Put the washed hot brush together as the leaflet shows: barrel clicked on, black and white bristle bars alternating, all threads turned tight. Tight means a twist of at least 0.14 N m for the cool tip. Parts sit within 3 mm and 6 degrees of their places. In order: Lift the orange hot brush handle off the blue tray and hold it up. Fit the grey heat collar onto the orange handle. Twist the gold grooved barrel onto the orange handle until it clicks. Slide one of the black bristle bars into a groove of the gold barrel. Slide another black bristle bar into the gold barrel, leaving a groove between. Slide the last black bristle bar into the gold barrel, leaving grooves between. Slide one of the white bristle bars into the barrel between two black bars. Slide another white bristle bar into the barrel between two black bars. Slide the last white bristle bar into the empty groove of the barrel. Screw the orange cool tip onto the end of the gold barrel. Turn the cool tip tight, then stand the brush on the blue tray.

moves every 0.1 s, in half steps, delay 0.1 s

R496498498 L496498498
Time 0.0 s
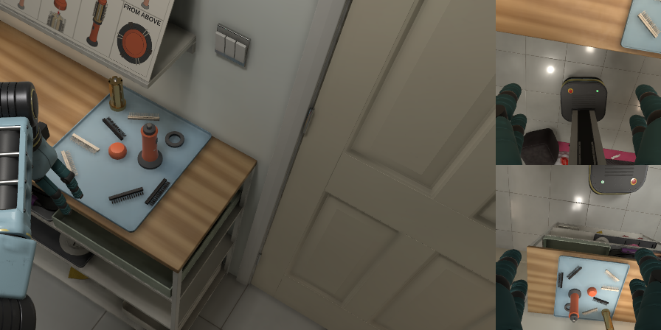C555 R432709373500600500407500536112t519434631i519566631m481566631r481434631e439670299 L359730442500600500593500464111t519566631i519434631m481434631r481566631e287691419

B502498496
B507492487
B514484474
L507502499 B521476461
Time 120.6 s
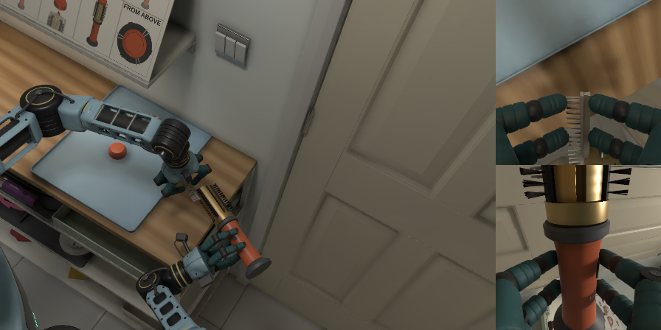C555 R529777386583467544474406479034t518475630i519525630m481524630r481476630e507752304 L496781426516598514582479553017t519516608i519483608m481484608r481517608e415740441

Lt500501500i500499500m500499500r500501500
Lt500503500i500497500m500497500r500503500
Lt500505500i500496500m500495500r500505500
hold
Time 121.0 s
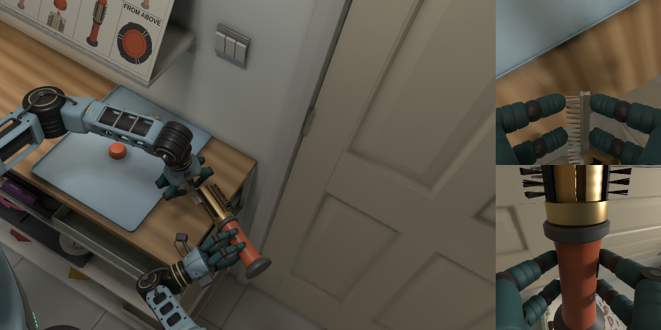C555 R529777386583467544474406479034t518475630i519525630m481524630r481476630e507752304 L497781425516598514582479553021t519518609i519481609m481481609r481519608e416740440

Lt500503500r500502500
Lr500501500
L496498500i500499500
L488498512
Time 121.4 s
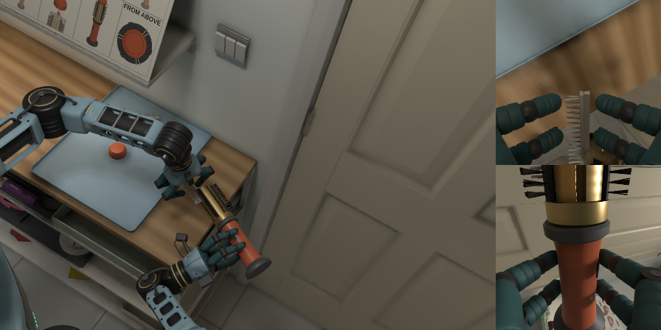C555 R529777386583467544474406479034t518475630i519525630m481524630r481476630e507752304 L496781425516598514582479553027t519522609i519478609m481478609r481522609e415740440

L477498527
L468498543
L463498551
L463498551
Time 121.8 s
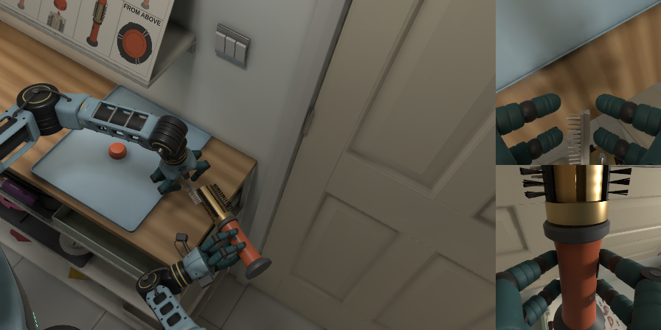C555 R529777386583467544474406479034t518475630i519525630m481524630r481476630e507752304 L492781431516598514582479553028t519522609i519478609m481478609r481522609e410740443

L470498546500498500500
L495496541499496502500
L524496534498494504500
L536496513
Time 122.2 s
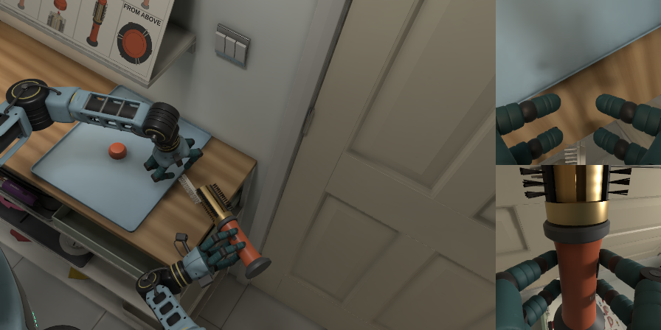C555 R529777387583467544474406479034t518475630i519525630m481524630r481476630e507752304 L490780439515598513581480555028t519522609i519477609m481478609r481522609e407740444

L533498488
L529498469
L527498457
R499496497 L528498451
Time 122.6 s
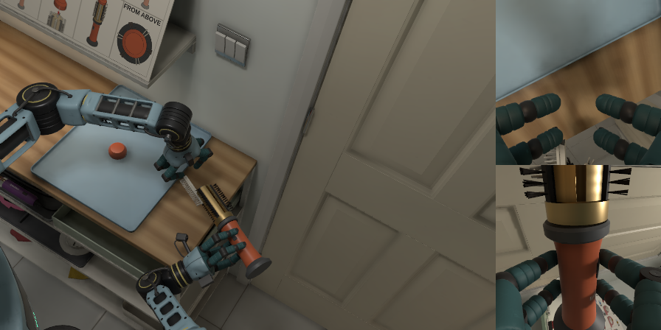C555 R529777386583467544474406479034t518475630i519525630m481524630r481476630e507752304 L496780436514598513581481556028t519522609i519477609m481478609r481522609e413739441

L528500449
L527500453
L524500460
L518498468
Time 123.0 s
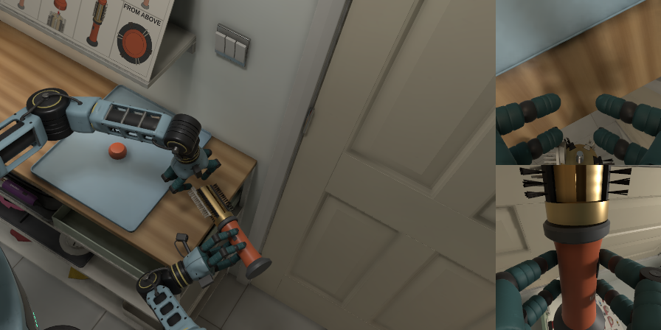C555 R529777386583467544474406479034t518475630i519525630m481524630r481476630e507752304 L501781429514598513581481556028t519522609i519477609m481478609r481522609e419739438

L512498477
L506498485
hold
hold
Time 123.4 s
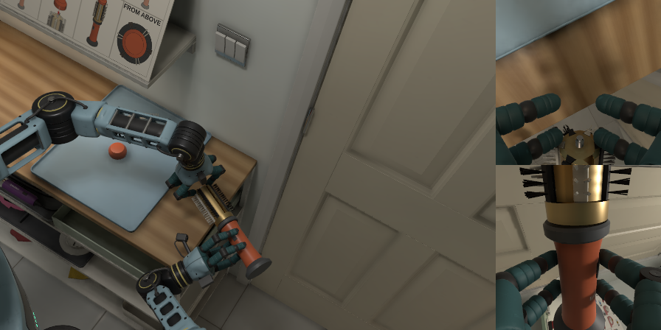C555 R529777386583467544474406479034t518475630i519525630m481524630r481476630e507752304 L503781426514598513581481556028t519522609i519477609m481478609r481522609e421739437

Lm500499500
Lr500501501
hold
L496496500t500502501i500499500m500498501r500502501
L493496506
L485498515499494497500t500501500
L474504526500482496500m500500499
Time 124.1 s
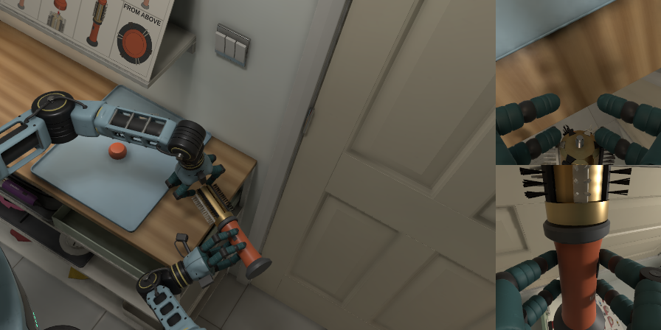C555 R529777386583467544474406479034t518475630i519525630m481524630r481476630e507752304 L502780427515598513580480556030t519524609i519477609m481476610r481524609e420739437

L461514535499462493500m500501500
L453528543495436491500
L448536550489414489500
L450538555486398487500
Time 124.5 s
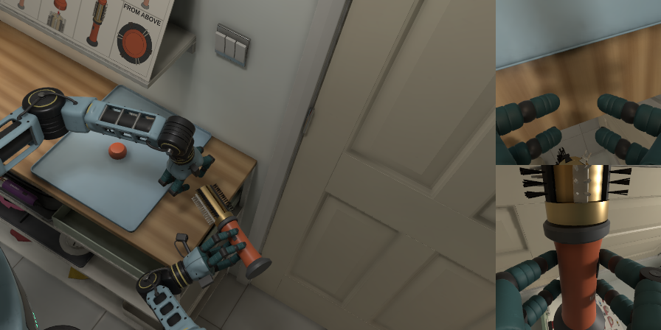C555 R529777386583467544474406479034t518475630i519525630m481524630r481476630e507752304 L495784434515598515558478579030t519523609i519477609m481477609r481524610e413742442

L449536559481390488500
L450534561481386488500
Rt501531486i499454471m499455471r499545471 L451530564481384489500e457514514
Ri499454471m499455471r499545471 L452528566481382489500e458512512
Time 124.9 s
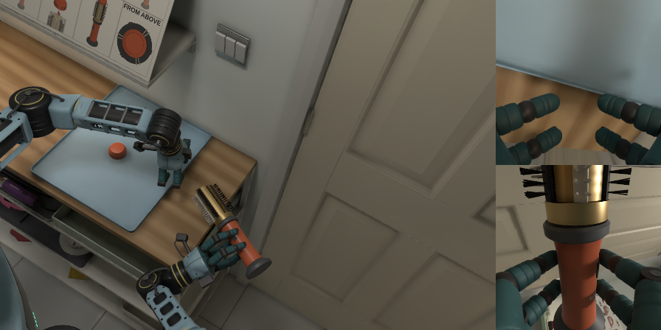C555 R529777386583467544474406479034t518475630i519525630m481524630r481476630e507751304 L487790444513598514496486599030t519523609i519477609m481477609r481524610e404746445

Ri499454471m499455471r499545471 L450526572482382492500e460508511
L447526577481382494500
L444522585483384495500
L440520594482384497500
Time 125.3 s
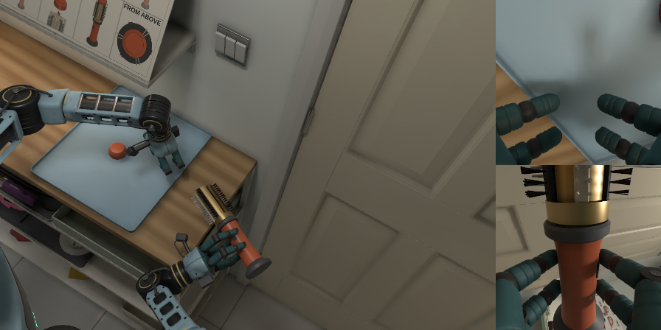C555 R529777386583467544474406479034t519475630i519525630m481524630r481476630e507752304 L478795457509599511433498574030t519523609i519477609m481477609r481524610e397747446

L435518605483388499500
L432514619484392502500
L429508624485406504500
L432502623487426505500
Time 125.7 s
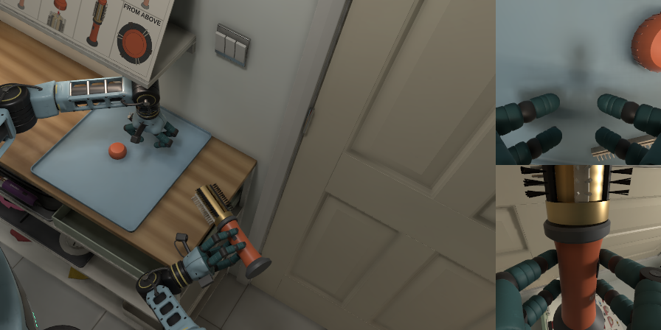C555 R529777387583467544474406479034t519475630i519525630m481524630r481476630e507752304 L467798476503600504402502520030t519523609i519477609m481477609r481524610e393747447

L442498606491448505500
L456494581494468504500
L472494551
hold
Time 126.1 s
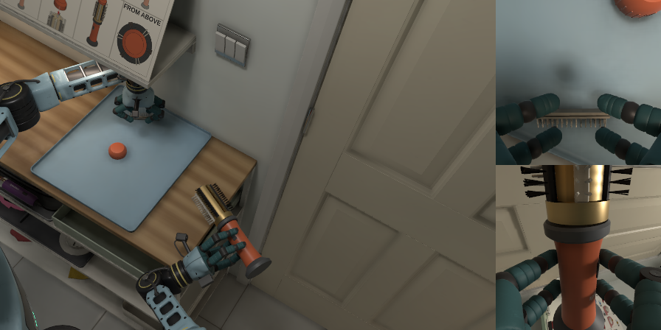C555 R529777387583467544474406479034t519475630i519525630m481524630r481476630e507752304 L458798491501600499400501495030t519523609i519477609m481477609r481524610e395746447

L495496507
hold
L499496497502500501500
L500498496
hold
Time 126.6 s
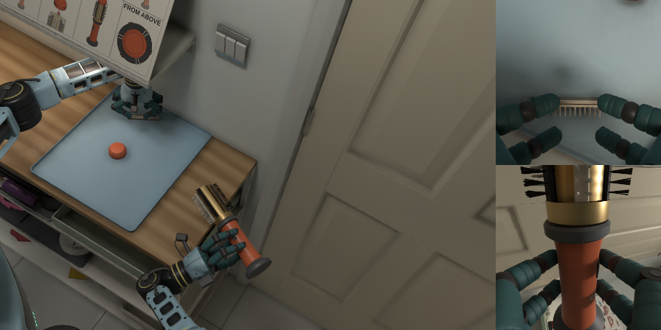C555 R529777387583467544474406479034t519475630i519525630m481524630r481476630e507752304 L458798493500600499400500495030t519523609i519477609m481477609r481524610e396745447

hold
L499508497
L500518500502502501500
L500524500
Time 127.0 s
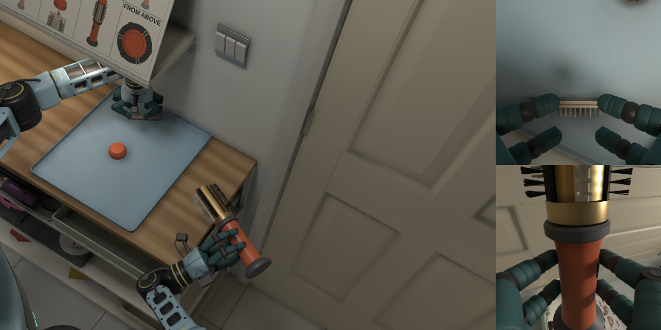C555 R529777387583467544474406479034t519475630i519525630m481524630r481476630e507752304 L458799493500600499400500495030t519523609i519477609m481477609r481524610e396746447

L498520499
L498512499
hold
hold
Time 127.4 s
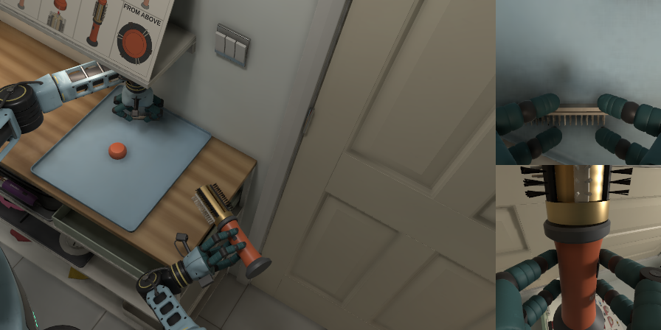C555 R529777387583467544474406479034t519475630i519525630m481524630r481476630e507752304 L458802493500600500400500496030t519523609i519477609m481477609r481524609e396747447

Lr500500499
hold
Lm500499500
hold
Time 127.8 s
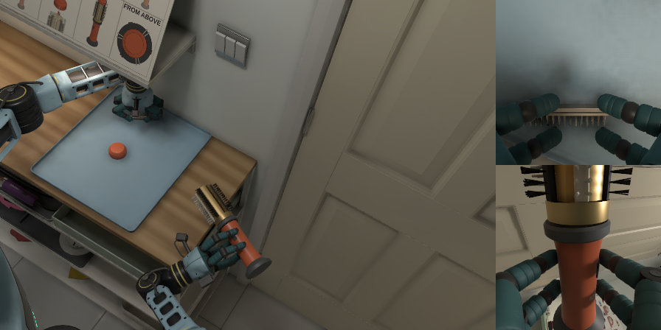C555 R529777387583467544474406479034t519475630i519525630m481524630r481476630e507752304 L458802493500600500400500496030t519523609i519477609m481477609r481524609e396747447

Lm500499500
L498500495
hold
L498498495
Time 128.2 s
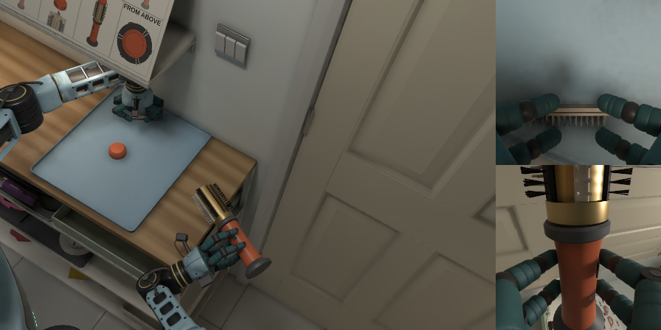C555 R529777387583467544474406479034t519475630i519525630m481524630r481476630e507752304 L458802493500600500400500496030t519523609i519477609m481477609r481524609e396747447

L499498493
L499498487
L500500480
L499500478
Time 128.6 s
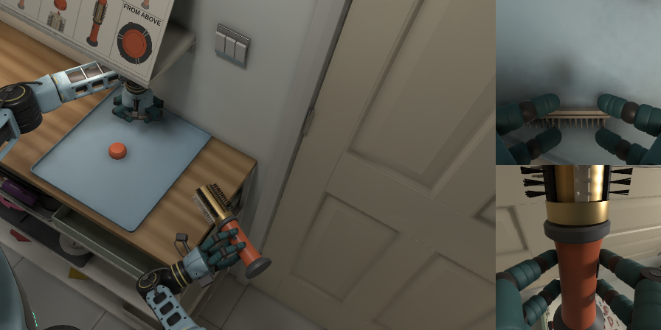C555 R529777387583467544474406479034t519475630i519525630m481524630r481476630e507752304 L458802492500600500400500496030t519523609i519477609m481477609r481524609e395747447

L498500480
L498500484r500500501
L498498488m500499501
hold
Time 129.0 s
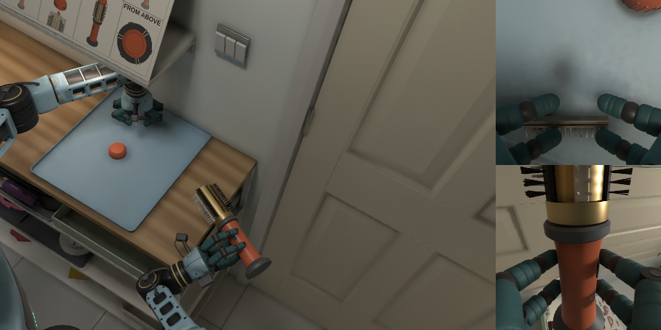C555 R529777386583467544474406479034t519475630i519525630m481524630r481476630e507752304 L458803489500600500400500496030t519523609i519477609m481477609r481523609e393748447

Lr500500501
hold
Lm500499501
L499498497
L499494497
L499488497
L499478497501512498500
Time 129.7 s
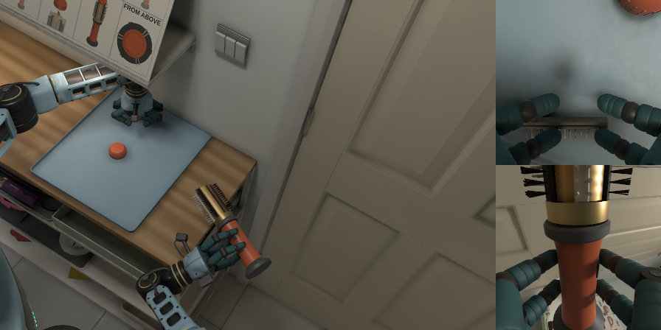C555 R529777387583467544474406479034t519475630i519525630m481524630r481476630e507752304 L458802489500600500400500496030t519523609i519477609m481476609r481523609e393747447

L497472497501526498500
L496472498500554500500m500501499
L496480498500578500500
L496486500500600500500
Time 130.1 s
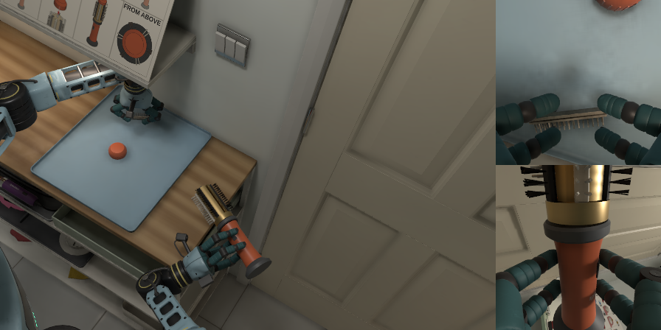C555 R529777386583467544474406479034t519475630i519525630m481524630r481476630e507752304 L458798489500600500402500522030t519523609i519477609m481476609r481523609e393746448

L496492500502612501500
L495494502502618501500
L494496499502620501500
L494496499500616500500
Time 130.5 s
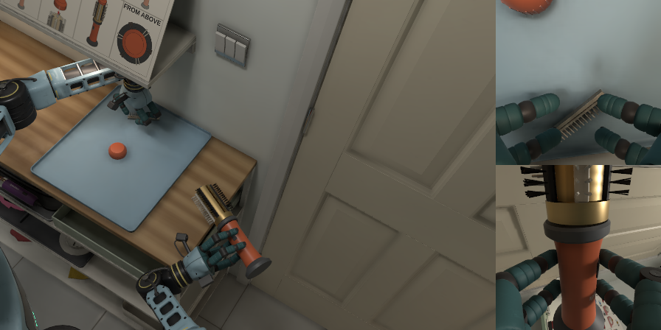C555 R529777387583467544474406479034t519475630i519525630m481524630r481476630e507752304 L457797490500600500437500577030t519523609i519477609m481477609r481523609e392745448

L496496500500608500500
L496496500500588500500
L496496498502564501500
L497496497502538501500
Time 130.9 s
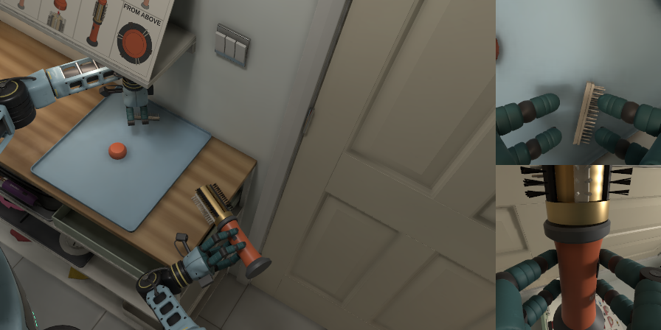C555 R529777387583467544474406479034t519475630i519525630m481524630r481476630e507752304 L457797490500600500486500599030t519523609i519477609m481477609r481523609e392745448

hold
L499496497500506500500
hold
L499498497
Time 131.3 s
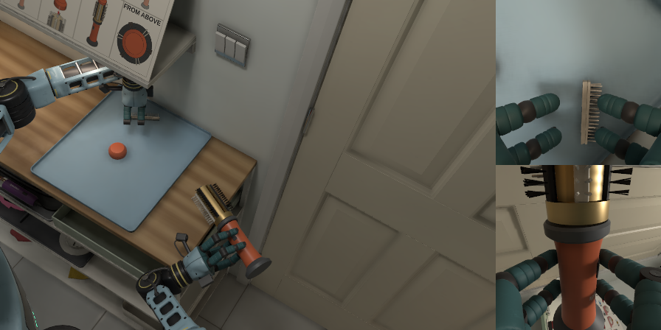C555 R529777387583467544474406479034t519475630i519525630m481524630r481476630e507752304 L457797490500600500494500600030t519523609i519477609m481477609r481523609e392744448

hold
L499498497501496498500
L499498497501488498500
L498498499500474500500
L500498500500452500500
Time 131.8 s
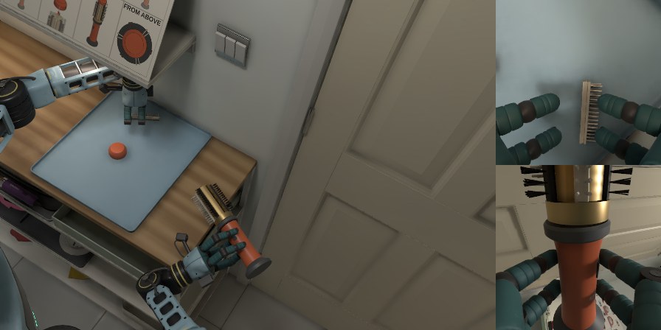C555 R529777387583467544474406479034t519475630i519525630m481524630r481476630e507752304 L457797490500600500488500599030t519523609i519477609m481477609r481523609e392745448

L502498501500432500500
L502498501500414500500
L501500503500402500500
L501500503500396500500
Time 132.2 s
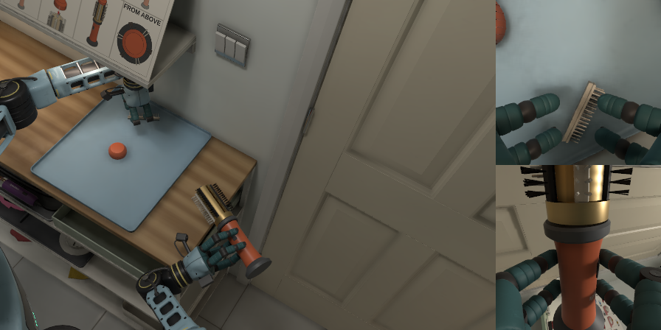C555 R529777387583467544474406479034t519475630i519525630m481524630r481476630e507752304 L457797491500600500446500584030t519523609i519477609m481477609r481523609e393745448

L501500503500394500500
L501498503500394500500
L501498503500398500500
L501498503500406500500
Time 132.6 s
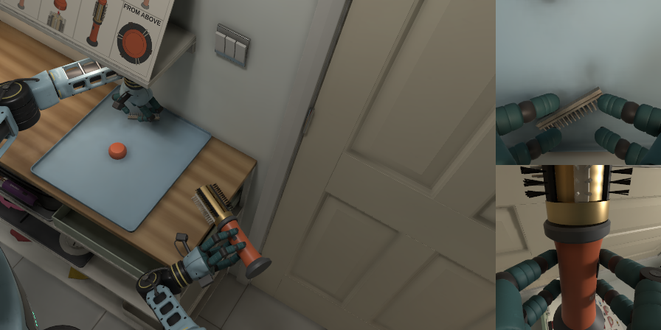C555 R529777387583467544474406479034t519475630i519525630m481524630r481476630e507752304 L457797492500600500407500537030t519523609i519477609m481477609r481523609e395745447

L502500501501420498500
L500500500501438498500
L500498500501460498500
L499498497500478500500
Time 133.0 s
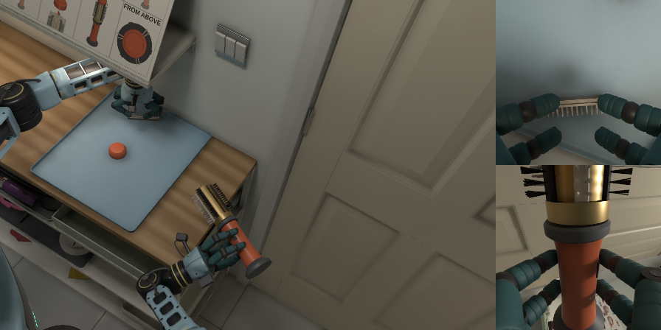C555 R529777387583467544474406479034t519475630i519525630m481524630r481476630e507752304 L458798493500600500400500498030t519523609i519477609m481477609r481523609e396746447

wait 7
L497496497
hold
hold
hold
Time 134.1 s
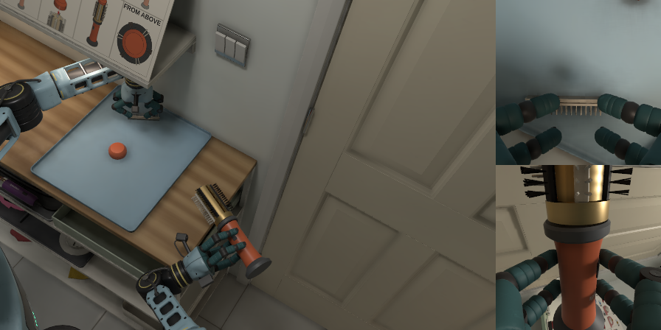C555 R529777387583467544474406479034t519475630i519525630m481524630r481476630e507752304 L458798493500600500400500494030t519523609i519477609m481477609r481523609e396746447

L503508497
L507520499
L507526499500502500500
L503524497
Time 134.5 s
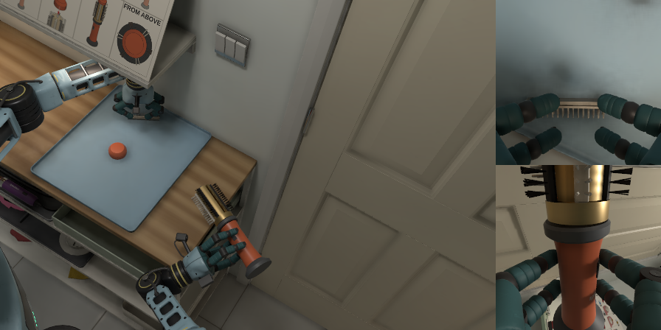C555 R529777387583467544474406479034t519475630i519525630m481524630r481476630e507752304 L459800493500600500400500494030t519523609i519477609m481477609r481523609e397747446

L502514496
hold
hold
hold
hold
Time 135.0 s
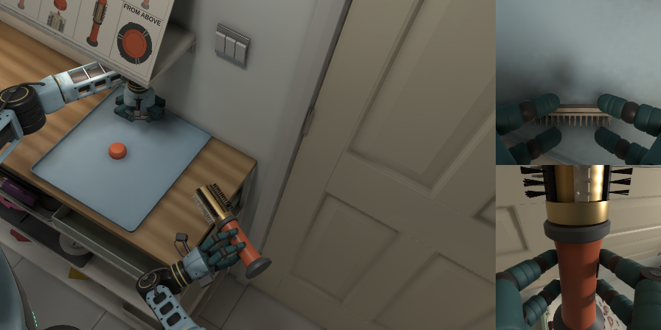C555 R529777386583467544474406479034t519475630i519525630m481524630r481476630e507752304 L459802493500600500400500495030t519523609i519477609m481477609r481523609e398747446

Rt499530487i501454471m501455471r501545471
Ri501454471m501455471r501545471 Lr500501500
Ri501454471m501455471r501545471
Ri501454471m501455471r501545471 L497500497
Ri501454471m501455471r501545471 L497500492
Ri501454471m501455471r501545471 L497498488
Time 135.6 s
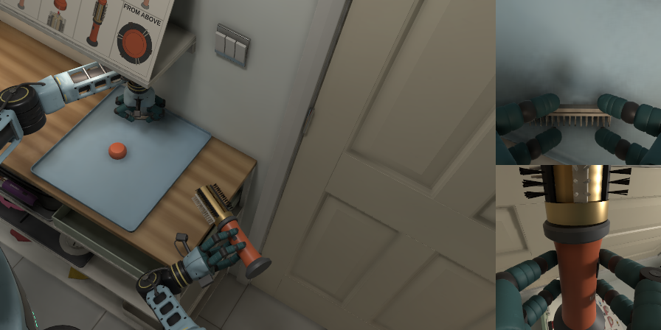C555 R529777387583467544474406479034t518475630i519525630m481524630r481476630e507752304 L459802493500600500400500495030t519523609i519477609m481477609r481523609e398747446

Ri501454471m501455471r501545471 L495498481
Ri501454471m501455471r501545471 L495500476
Ri501454471m501455471r501545471 L494500473
Ri501454471m501455471r501545471 L494500473
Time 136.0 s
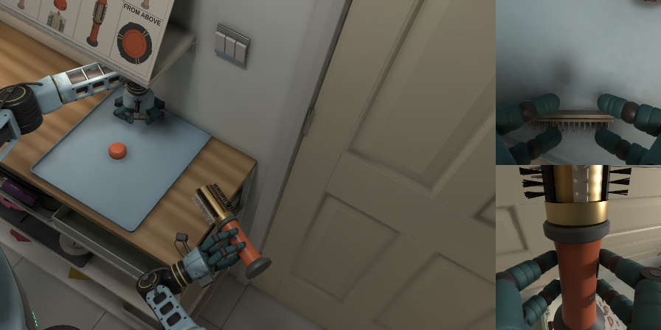C555 R529777387583467544474406479034t518475630i519525630m481524630r481476630e507752304 L459803490500600500400500495030t519523609i519477609m481477609r481523608e394748447

Ri501454471m501455471r501545471 L494498473
L494500473m500499501r500501501
L495500476
L495500481
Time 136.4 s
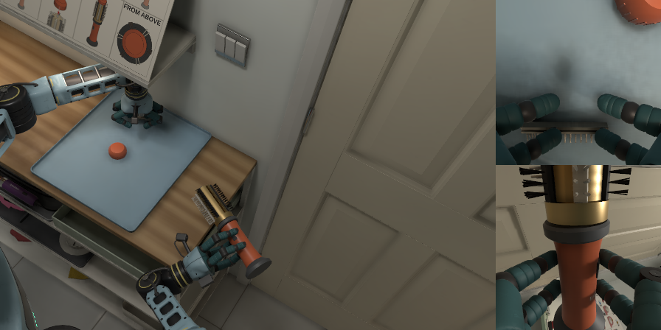C555 R529777387583467544474406479034t518475630i519525630m481524630r481476630e507752304 L458803486500600500400500495030t519523609i519477609m481477609r481523608e391749447

L497498488
Lr500501501
Lr500501501
hold
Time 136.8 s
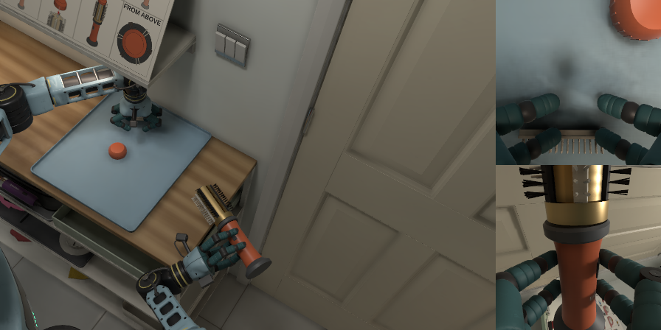C555 R529777387583467544474406479034t518475630i519525630m481524630r481476630e507752304 L458803485500600500400500495030t519523609i519477609m481476609r481524609e390749447

hold
L499492497
L499484497500502500500r500500501
L499476497500514500500
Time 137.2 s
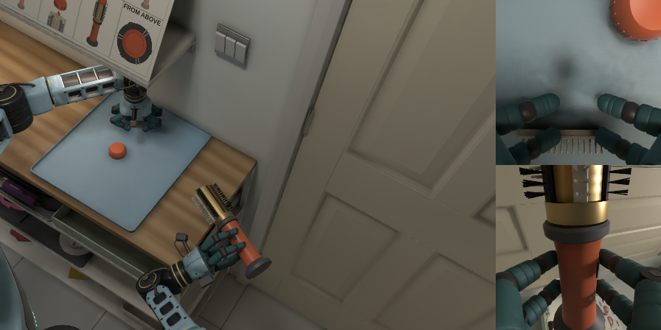C555 R529777387583467544474406479034t518475630i519525630m481524630r481476630e507752304 L458802485500600500400500495030t519523609i519477609m481476609r481524609e390748447

L497470497500532500500r500499500
L496474498502560501500
L496480500502584501500r500500499
L496488500500604500500r500500499
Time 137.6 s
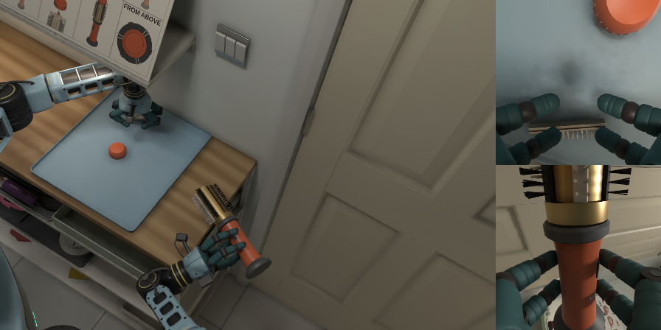C555 R529777387583467544474406479034t518475630i519525630m481524630r481476630e507752304 L458798485500600500401500517030t519523609i519477609m481476609r481524610e390747448

L496492500500614500500
L496494500500620500500
L496494500500620500500
L496494500500614500500
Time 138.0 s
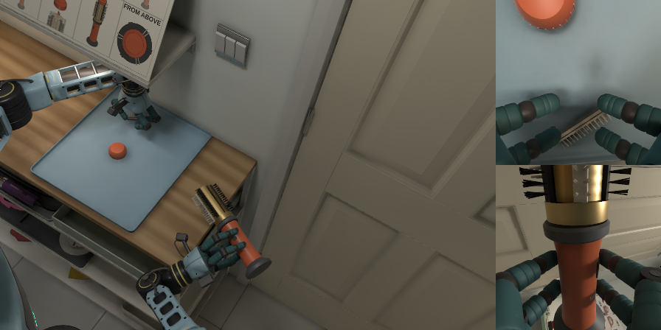C555 R529777387583467544474406479034t518475630i519525630m481524630r481476630e507752304 L457797485500600500433500574030t519523609i519477609m481476609r481524609e390746448

L496496500502606501500
L496496500503584499500
L498496499503560499500
L499496497500534500500
